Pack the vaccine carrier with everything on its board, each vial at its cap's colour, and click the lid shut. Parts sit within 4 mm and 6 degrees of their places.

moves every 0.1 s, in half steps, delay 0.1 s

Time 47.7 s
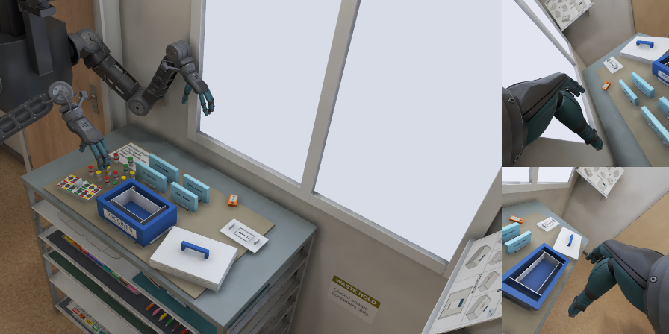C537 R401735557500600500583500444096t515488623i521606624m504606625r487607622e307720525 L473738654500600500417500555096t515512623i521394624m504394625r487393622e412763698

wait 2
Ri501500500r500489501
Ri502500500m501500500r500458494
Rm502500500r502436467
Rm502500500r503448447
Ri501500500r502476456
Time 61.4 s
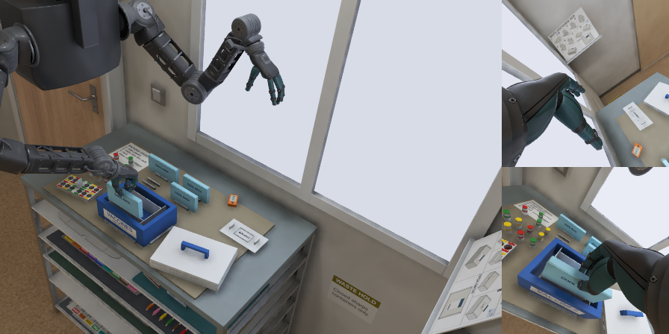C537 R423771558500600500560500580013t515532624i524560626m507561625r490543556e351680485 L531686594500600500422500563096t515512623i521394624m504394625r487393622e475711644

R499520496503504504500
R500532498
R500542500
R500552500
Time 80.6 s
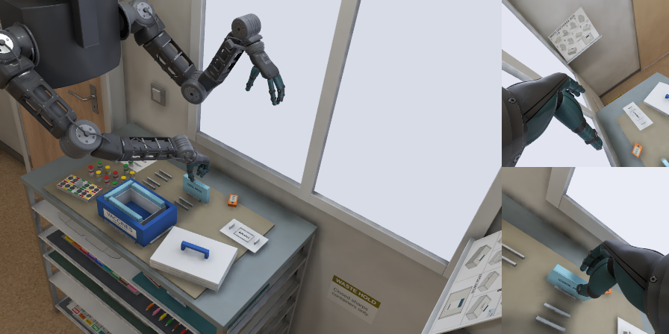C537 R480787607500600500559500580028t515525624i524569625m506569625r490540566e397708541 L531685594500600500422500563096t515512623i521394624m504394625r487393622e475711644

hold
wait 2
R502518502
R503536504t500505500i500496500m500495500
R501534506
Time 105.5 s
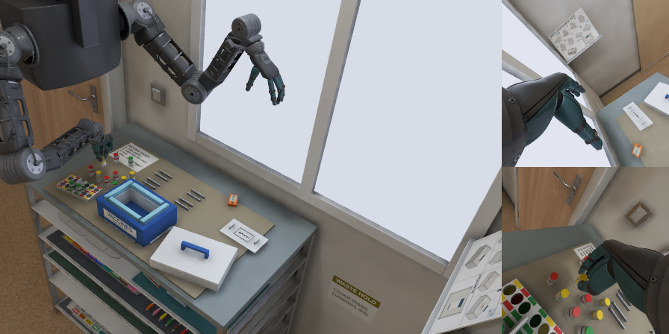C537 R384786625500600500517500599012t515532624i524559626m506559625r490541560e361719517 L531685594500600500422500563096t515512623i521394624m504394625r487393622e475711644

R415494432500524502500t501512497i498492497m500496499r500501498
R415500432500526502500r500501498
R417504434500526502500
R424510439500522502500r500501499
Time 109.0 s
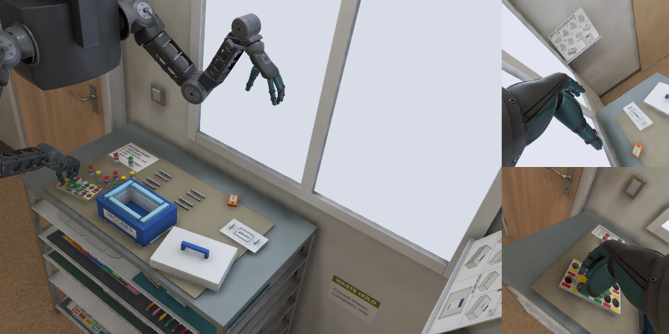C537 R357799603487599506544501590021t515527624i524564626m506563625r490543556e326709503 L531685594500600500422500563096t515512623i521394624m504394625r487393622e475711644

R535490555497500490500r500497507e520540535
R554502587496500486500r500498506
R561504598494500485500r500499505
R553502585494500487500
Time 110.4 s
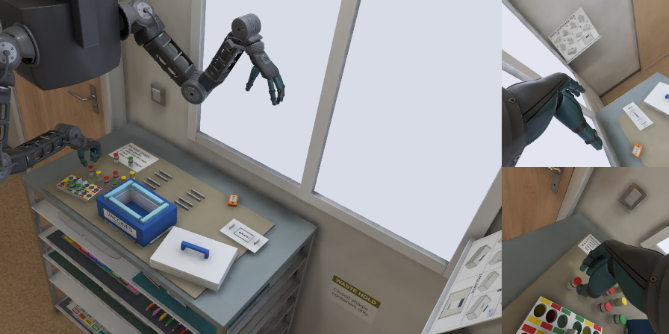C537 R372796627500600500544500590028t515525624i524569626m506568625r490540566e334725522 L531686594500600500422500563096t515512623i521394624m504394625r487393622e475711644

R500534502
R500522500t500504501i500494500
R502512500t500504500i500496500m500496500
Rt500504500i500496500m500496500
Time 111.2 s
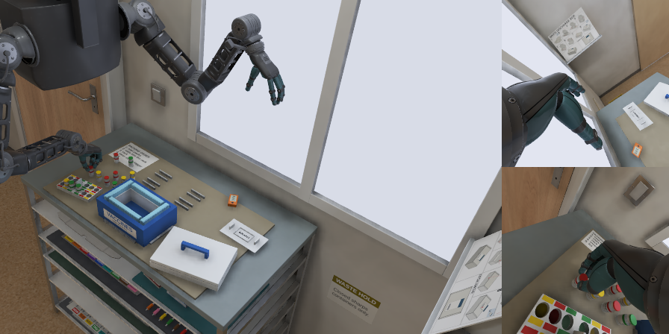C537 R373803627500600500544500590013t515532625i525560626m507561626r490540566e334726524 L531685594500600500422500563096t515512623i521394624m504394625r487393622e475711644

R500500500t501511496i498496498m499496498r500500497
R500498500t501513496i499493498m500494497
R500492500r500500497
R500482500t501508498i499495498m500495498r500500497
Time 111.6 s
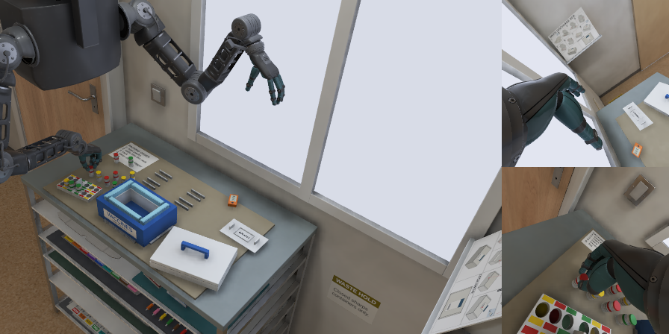C537 R372803627500600500544500590012t515533624i524560625m506560625r490540564e334726524 L531686594500600500422500563096t515512623i521394624m504394625r487393622e475711644

R502466498e506492487
R503450491r500500497
R503436467500500502500r500501497
R501430443503500504500
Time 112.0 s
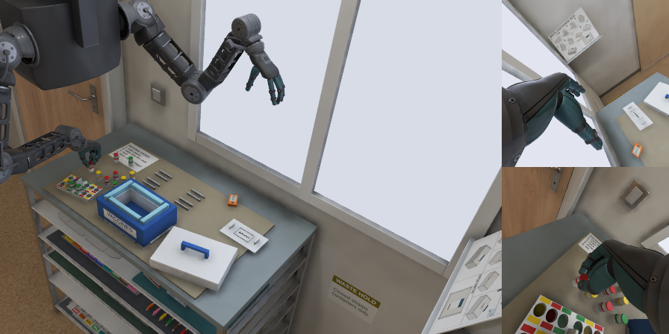C537 R373796626500600500544500590012t515533624i524559625m506560625r490540560e335724521 L531685594500600500422500563096t515512623i521394624m504394625r487393622e475711644

R505446416503500506500
R507472402503500508500t500510497i499495499r500501498
R510496395503500508500t500512497i499494499m500495498
R509510401503500508500
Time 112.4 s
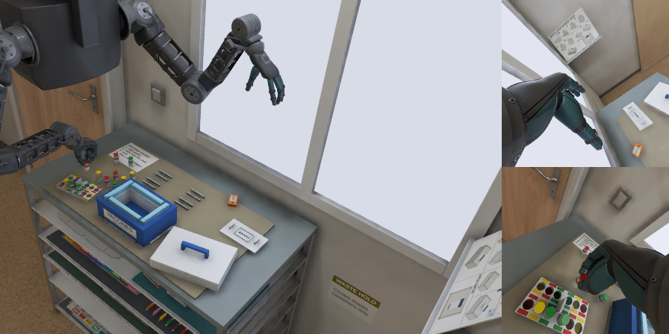C537 R374785610496600502544500590012t515533624i524559625m506560625r490541558e333713506 L531686594500600500422500563096t515512623i521394624m504394625r487393622e475711644

R505520428i499494498r500501499
R504522457
R502516484500500502500
hold
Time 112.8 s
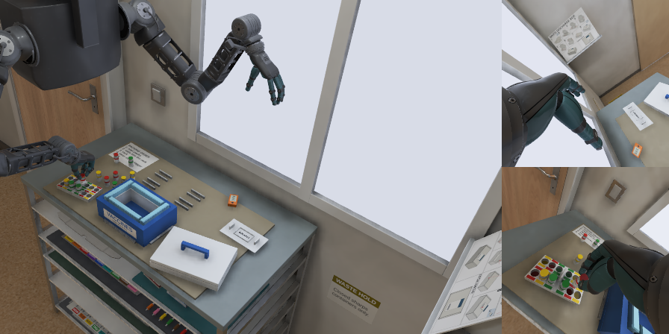C537 R375788594493600504544500590011t514533625i524559625m506560625r490543556e333703497 L531686594500600500422500563096t515512623i521394624m504394625r487393622e475711644

hold
hold
hold
hold
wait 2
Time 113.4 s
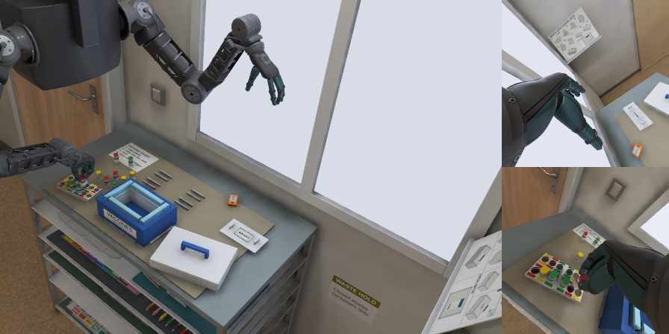C537 R375789594492600503544500590011t514533625i524559625m506560625r490543556e333702497 L531685594500600500422500563096t515512623i521394624m504394625r487393622e475711644

hold
R498500500
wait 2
Rt502511496
hold
R500502500500500498500
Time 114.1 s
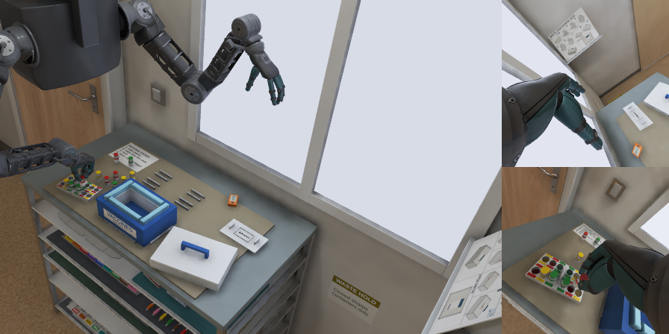C537 R375789594492600504544500590011t514533625i524559625m506560625r490543556e333702497 L531685594500600500422500563096t515512623i521394624m504394625r487393622e475711644

R498512500497500492500
R494524501494500489500
R494536503
R498544500
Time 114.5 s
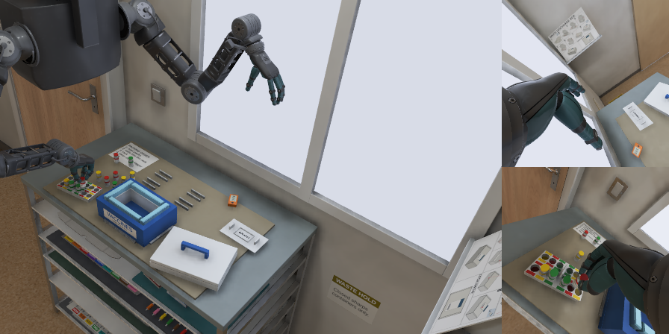C537 R374791594497600501544500590011t514533624i524559625m506560625r490543556e330704498 L531686594500600500422500563096t515512623i521394624m504394625r487393622e475711644

R502540500500500498500
R500532500
R500522500
R500516500
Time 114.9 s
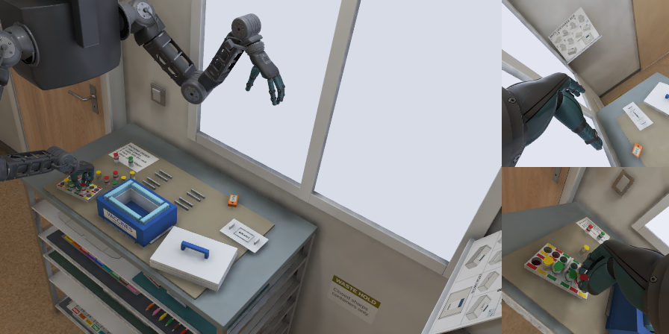C537 R374800594498600501544500590011t514533624i524559625m506560625r490543556e330707501 L531686594500600500422500563096t515512623i521394624m504394625r487393622e475711644

R500508500
hold
hold
hold
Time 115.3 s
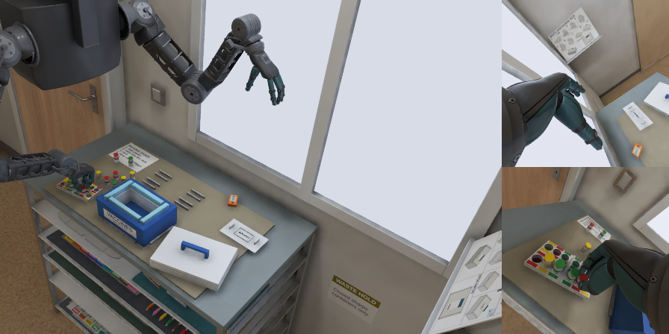C537 R374802594499600501544500590011t514533624i524559625m506560625r490543556e331708502 L531685594500600500422500563096t515512623i521394624m504394625r487393622e475711644

Rt501508498i499496498m500496498
R500498500t500503499i500499499m500499499
Rt500499500i500501500m500501500
R500492500t500497500i500503500m500503500
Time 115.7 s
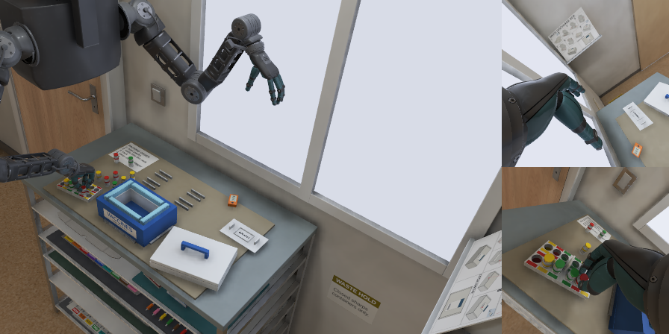C537 R374801594499600501544500590013t514532624i524560625m506561625r490543556e331708502 L531685594500600500422500563096t515512623i521394624m504394625r487393622e475711644

R500472500t500495500i500505500m500505500e502488488
R501456504t500499500i500501500m500501500
R508466523t500496500i500506500m500505500r500499503
R514488552t501497500r500499505
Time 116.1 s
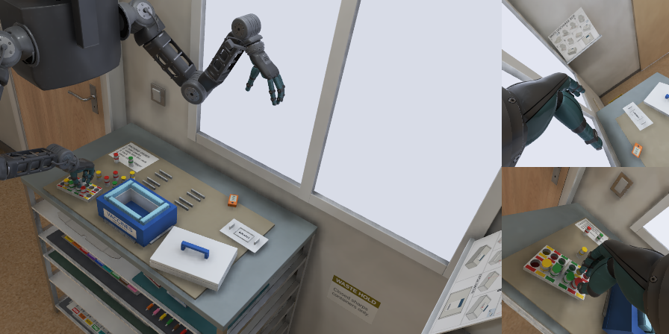C537 R375795595499600501544500590020t514529624i524563625m506564625r490543556e331706500 L531685594500600500422500563096t515512623i521394624m504394625r487393622e475711644

R525500583r500499505
R531502600r500499506
R533502610t500499500r500499505
R533502612500500498500r500499504
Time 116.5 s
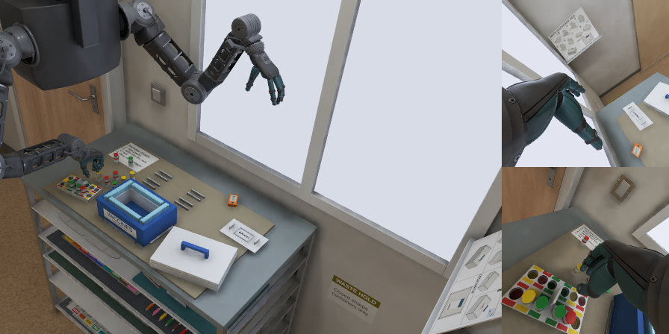C537 R380795613498600501544500590027t515526624i524568625m506568625r490541563e336716509 L531685594500600500422500563096t515512623i521394624m504394625r487393622e475711644

R535502610e548552590
R533502610500500498500
R535502608
R530502603
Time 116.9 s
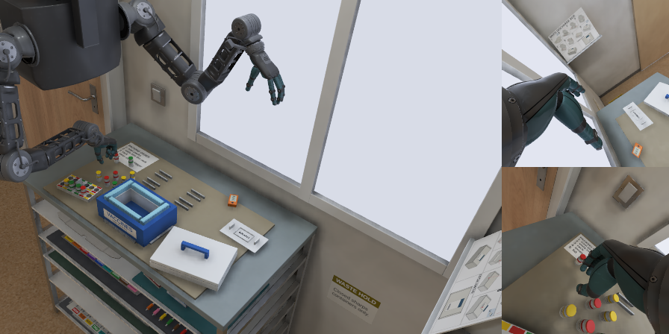C537 R387796636499600500544500590027t515525624i524568625m506568625r490540566e346728528 L531685594500600500422500563096t515512623i521394624m504394625r487393622e475711644

R524500579500498498500
R516500552
R508502523
hold
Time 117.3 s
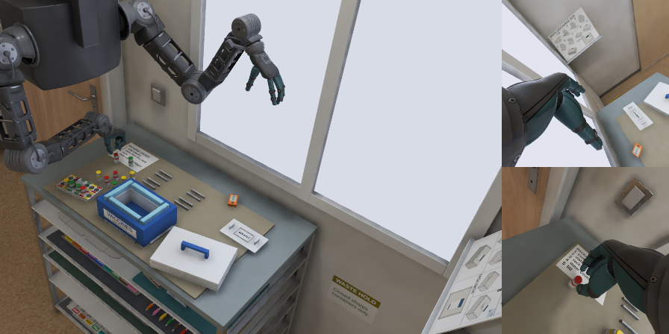C537 R392796652500600500543500590027t515525624i524568625m506568625r490540566e352732545 L531685594500600500422500563096t515512623i521394624m504394625r487393622e475711644

R500500498
hold
hold
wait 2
R500518500
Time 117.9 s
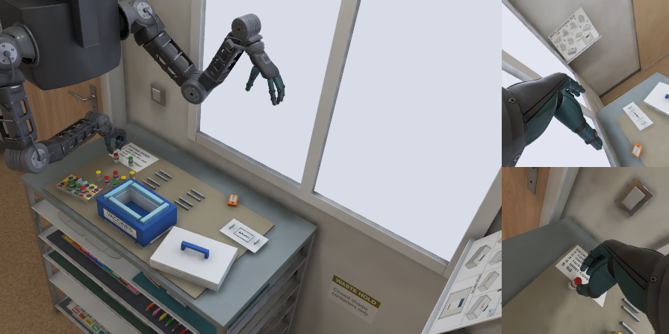C537 R392796652500600500543500590027t515525624i524568625m506568625r490540566e352732545 L531686594500600500422500563096t515512623i521394624m504394625r487393622e475711644

R502534502t500504500i500496500m500496500
R500534502
R500522502t500504500m500496500
R500512500500502500500t500504500i500496500m500496500
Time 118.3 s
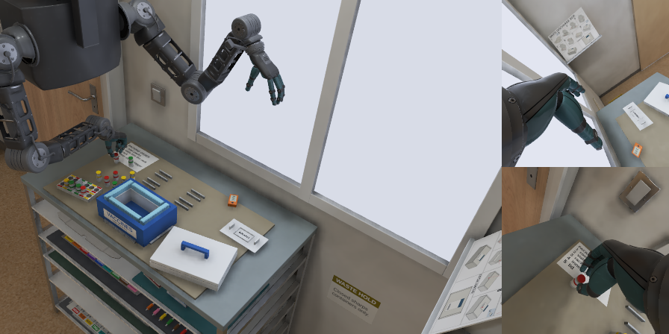C537 R392801652500600500543500590022t515528624i524565625m506565625r490540566e352733547 L531685594500600500422500563096t515512623i521394624m504394625r487393622e475711644

Ri500496500m500496500
R500502500t500503500i500496500m500496500
R500502500t500504500i500496500m500496500
Rt500499500i500501500m500496500
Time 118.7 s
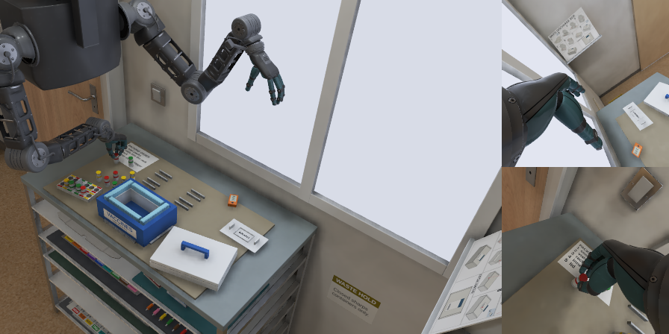C537 R392803652500600500544500590015t515531624i524561625m506561625r490540566e351733547 L531685594500600500422500563096t515512623i521394624m504394625r487393622e475711644

Rt500502500i500499500m500499500
R500498500t501507498i499497499m500498499r500500499
R500496500t501511497i499496499m500498498r500500497
R500492500t501508498
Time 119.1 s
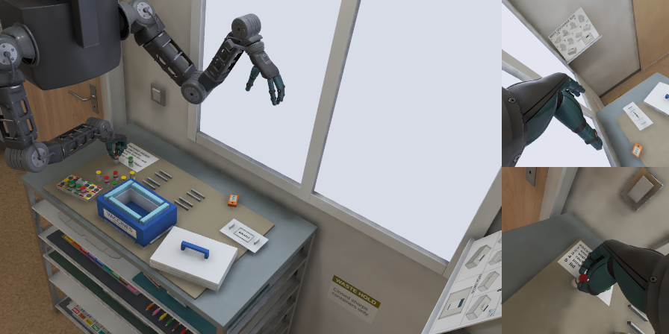C537 R392802652500600500544500590013t515532625i524561625m506560625r490540565e351733547 L531685594500600500422500563096t515512623i521394624m504394625r487393622e475711644

R500484500t500508498r500500497e509498493
R498464498i499496499m500497499r500500497
R495442495
R478428477r500500497
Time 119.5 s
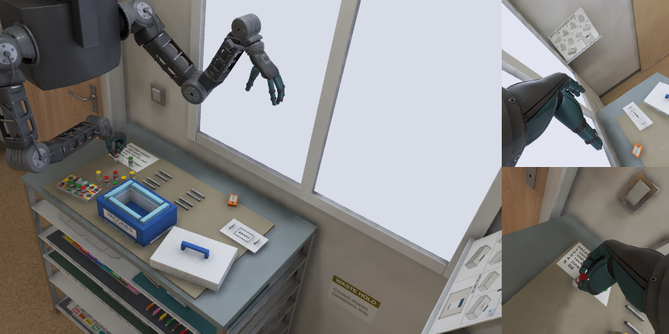C537 R392800652500600500544500590012t515533624i524561625m506560625r490540562e352733546 L531686594500600500422500563096t515512623i521394624m504394625r487393622e475711644

R461428453500500502500
R439452430i499495498m500496498r500501497
R427480418501500504500t501509497i499494498m500495498
R420496413t501511497r500501498e436464411
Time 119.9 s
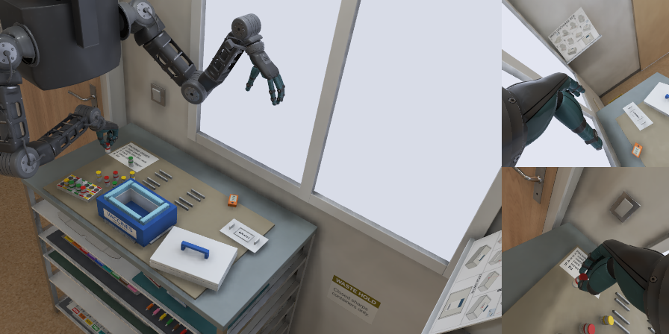C537 R384785643500600501544500590012t515533624i523561625m506560625r490541558e346730535 L531685594500600500422500563096t515512623i521394624m504394625r487393622e475711644

R422500411501500504500r500501499
R422502411r500501499
R420502411r500501499
R420504413501500504500
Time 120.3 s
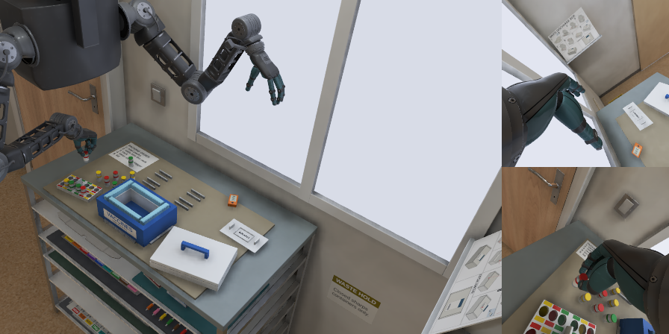C537 R367784624497600501544500590012t515533624i523561625m506560625r490542557e331721516 L531685594500600500422500563096t515512623i521394624m504394625r487393622e475711644

R427508418
R448518439
R468524464
R486518486
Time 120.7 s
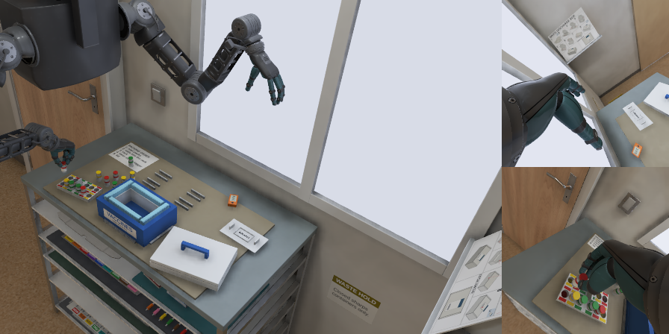C537 R352786607496600501544501590011t515533624i523561625m506560625r490543556e316707505 L531686594500600500422500563096t515512623i521394624m504394625r487393622e475711644

hold
R500500500500500502500
hold
hold
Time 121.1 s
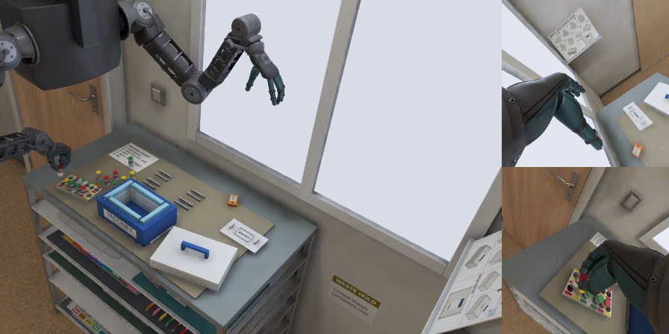C537 R350789605495600502544501590011t515533624i523561625m506560625r490543556e315706504 L531686594500600500422500563096t515512623i521394624m504394625r487393622e475711644

hold
hold
R500512500501500496500
R500526500501500492500
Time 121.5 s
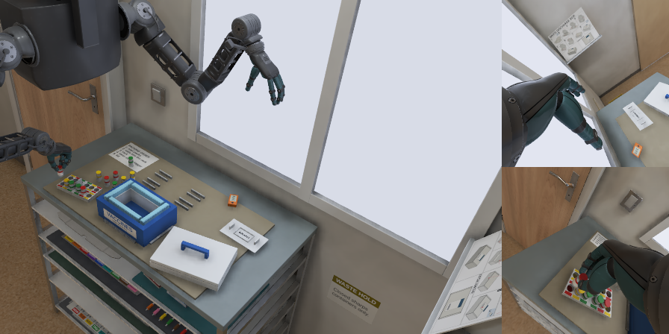C537 R351789605495600502544500590011t515533624i523561625m506560625r490543556e315706504 L531685594500600500422500563096t515512623i521394624m504394625r487393622e475711644

R498540500
R500546500
R502540500e515514508
R500530500
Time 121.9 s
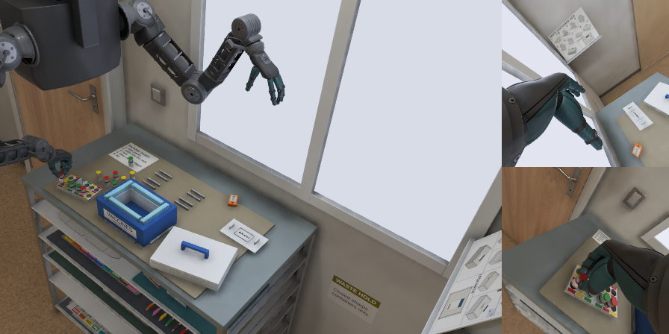C537 R351797605499600502544499590011t515533624i523561625m506560625r490543556e314708506 L531685594500600500422500563096t515512623i521394624m504394625r487393622e475711644

R500522500
R500516500
hold
R500502500
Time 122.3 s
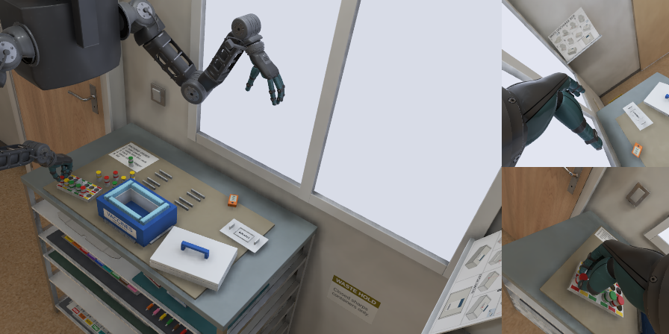C537 R351802605499600502544499590011t515533624i523561625m506560625r490543556e316710507 L531686594500600500422500563096t515512623i521394624m504394625r487393622e475711644

hold
hold
Rt501508498i500495499m500496499
R500498500t500503499i500498499m500499499
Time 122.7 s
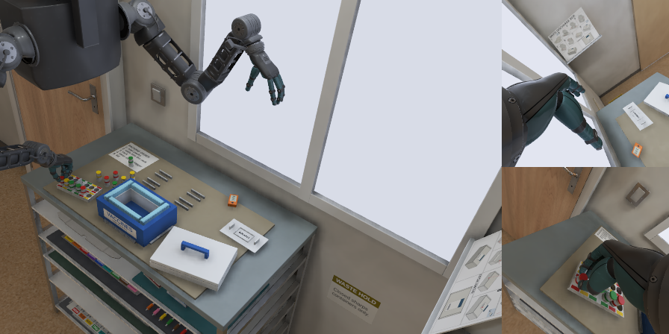C537 R351802605499600502544499590012t515533624i523561625m506560625r490543556e316710507 L531685594500600500422500563096t515512623i521394624m504394625r487393622e475711644

Rt500499500i500501500m500501500
R500494500t500497500i499504500m500503500
R500472500t500496500i500505500m500505500
R504454501t500500499i500501500m500501500
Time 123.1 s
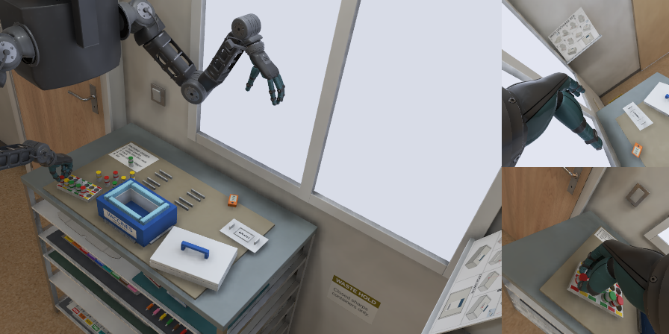C537 R351800606499600502544499590016t515531624i523563625m506562625r490543556e316710507 L531685594500600500422500563096t515512623i521394624m504394625r487393622e475711644

R522466509t500495500i500504500m500505500r500499503
R548488521r500499505
R576498535500500498500m500504500r500499505
R593500542498500498500m500502500r500499506
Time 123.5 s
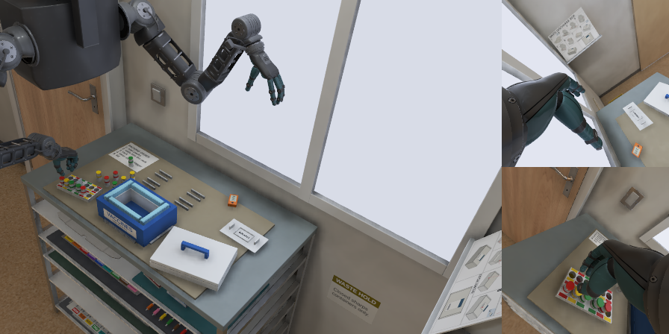C537 R358795609499600502544499590025t515527624i523567625m506567625r490542559e319710507 L531686594500600500422500563096t515512623i521394624m504394625r487393622e475711644

R598502548498500498500r500499505
R596504544498500498500r500499504e588540535
R572506534
R548506521r500500501
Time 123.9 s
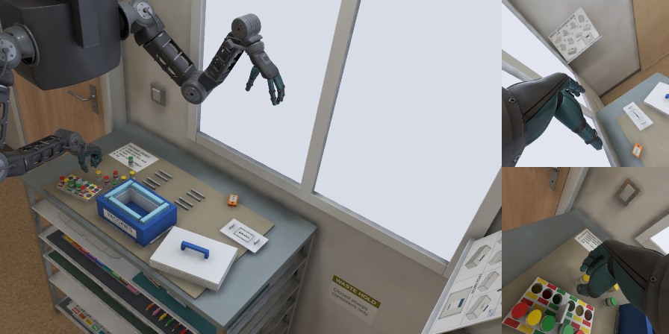C537 R378795618500600500544500590027t515526624i523568625m506568625r490540565e336720514 L531686594500600500422500563096t515512623i521394624m504394625r487393622e475711644

R520504509
R506502501
hold
hold
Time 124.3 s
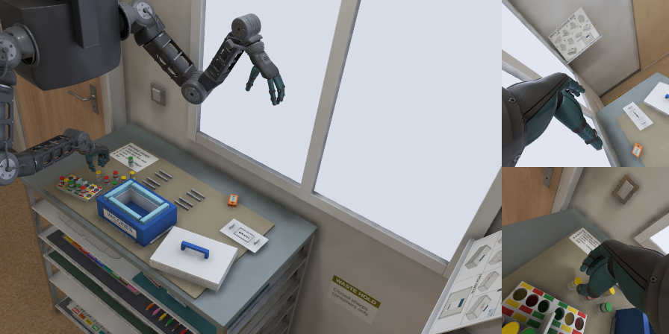C537 R382796620500600500544500590027t515526624i523568625m506568625r490540566e342722516 L531685594500600500422500563096t515512623i521394624m504394625r487393622e475711644

R500500500
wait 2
R500518502
R502534502t500505500i500495500m500496500
R502532502
R500522500i500495500m500496500
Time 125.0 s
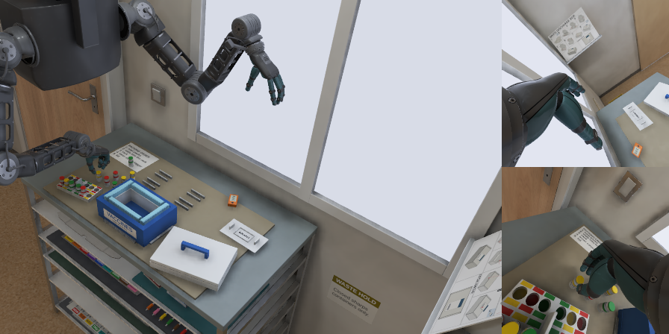C537 R382799620500600500544500590026t515526624i523567625m506567625r490540566e342722517 L531686594500600500422500563096t515512623i521394624m504394625r487393622e475711644

R498512500t500504500i500495500m500496500
R500506500t500504500i500495500m500496500
Rt500504500i500495500m500496500
R500502500t500499500i500499500m500495500
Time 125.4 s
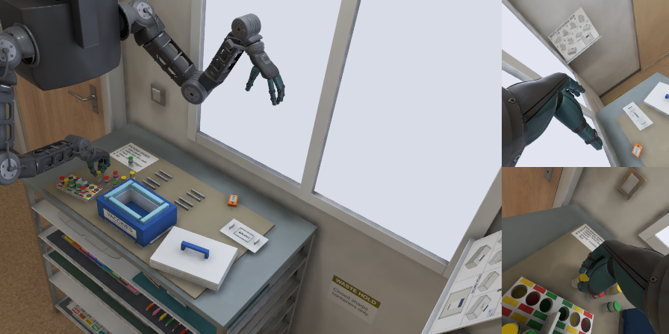C537 R382803620500600500544500590015t515531624i524561626m506562625r490540566e342723518 L531686594500600500422500563096t515512623i521394624m504394625r487393622e475711644

Rt500501499i500498499m499500500
R500500500t501507498i499496498m500499499
Rt501513496i499494498m500498498r500500497
R500496500t501511498i499495499
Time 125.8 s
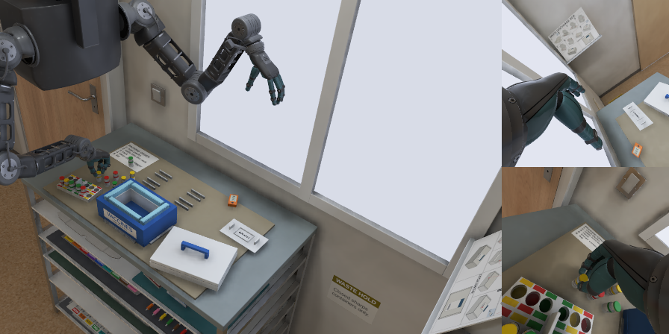C537 R382803620500600500544500590014t515531624i524559625m506561625r490540566e342723519 L531686594500600500422500563096t515512623i521394624m504394625r487393622e475711644

R500490500m500496499r500500497
R500482498m500495498r500500497
R499462496i499494498
R498438488t502509497r500500497
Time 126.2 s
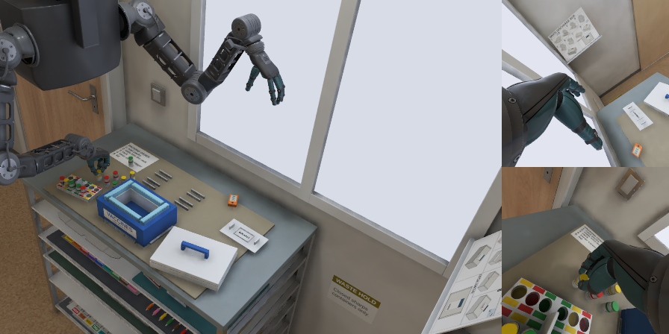C537 R382801620500600500544500590012t514533624i524559626m506561625r490540562e342723518 L531685594500600500422500563096t515512623i521394624m504394625r487393622e475711644

R498426460t502510497r500501497
R495430426500500502500
R493462398501500504500t501511497i499494498r500501497e481424416
R491496388503500504500t502512496m499495498r500501498
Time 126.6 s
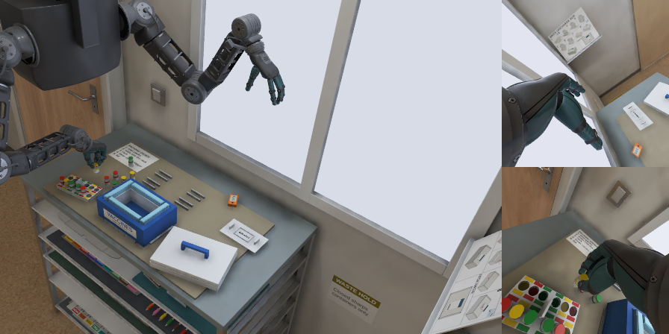C537 R382787611500600500544500590012t515533624i524559626m507561625r490541558e339715508 L531685594500600500422500563096t515512623i521394624m504394625r487393622e475711644

R494516406503500504500i499493498r500501498
R495520438r500501499
R500514472m500494498
R500506490
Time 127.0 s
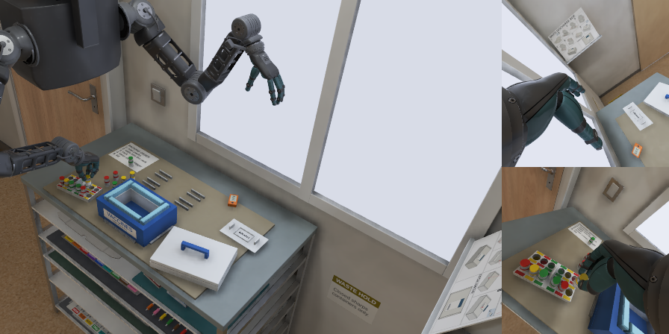C537 R380788592497600502544499590011t515534624i524559626m506561625r490542556e335702496 L531686594500600500422500563096t515512623i521394624m504394625r487393622e475711644

hold
hold
hold
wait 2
R500512500502500500500
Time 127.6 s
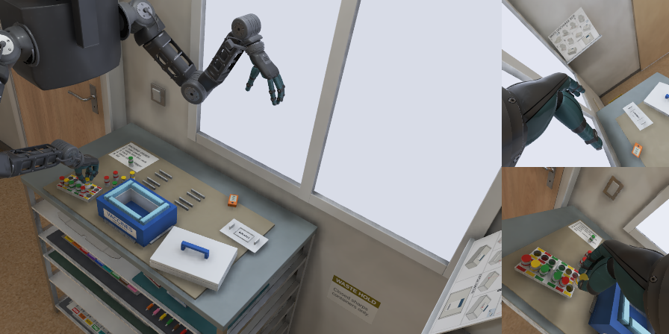C537 R380789591497600502544500590011t515533624i524559626m506560625r490543556e335701495 L531685594500600500422500563096t515512623i521394624m504394625r487393622e475711644

R500526500504500499500
R500540500
R500546500
R500540502
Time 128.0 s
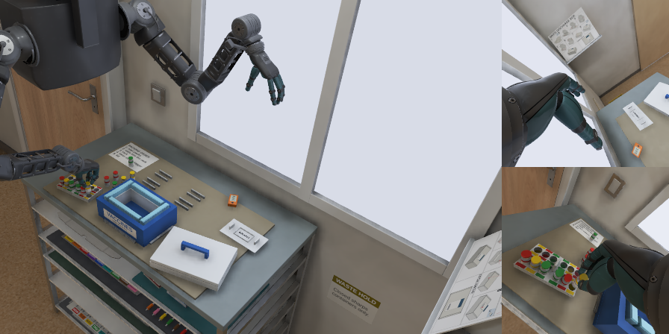C537 R380795591497600503544498590011t515533624i524559626m506560625r490543556e336703496 L531685594500600500422500563096t515512623i521394624m504394625r487393622e475711644

R500530500500500498500
R500520500
R498516500
hold
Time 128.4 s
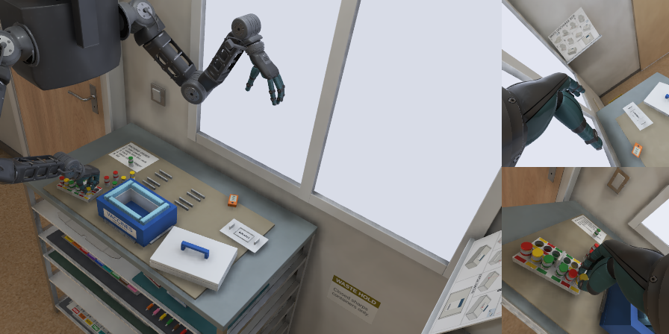C537 R380801591498600503544498590011t515533624i524559626m506560625r490543556e337706499 L531686594500600500422500563096t515512623i521394624m504394625r487393622e475711644

hold
R500500500
hold
Rt501509498i498494498m500496498
R500498500t500503499i499498499m500499499
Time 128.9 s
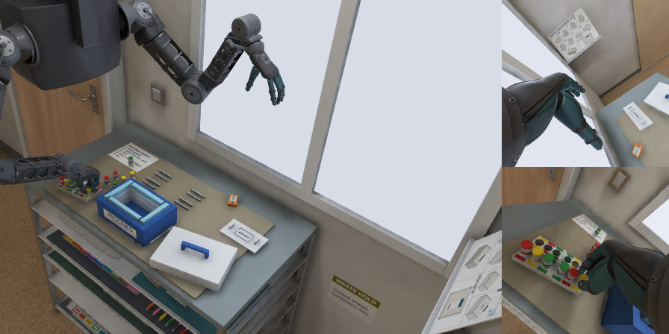C537 R380802591498600503544498590011t515533624i524559626m506560625r490543556e337706499 L531685594500600500422500563096t515512623i521394624m504394625r487393622e475711644

Rt500499500i500501500m500501500
R500498500t500497500i501503500m500503500
R500494500t500496500i500505500m500505500
R500472500t500495500i500508500m500506500r500498504
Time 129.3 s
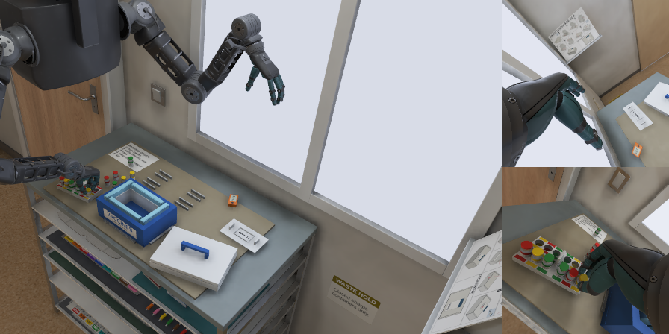C537 R380801591498600503544498590016t515531624i525561626m506562625r490543556e337706499 L531685594500600500422500563096t515512623i521394624m504394625r487393622e475711644

R503454504t500495500m500505500r500499505
R514466522500504500500r500499506
R526490551500510500500r500499506
R539500581498514500500r500499505
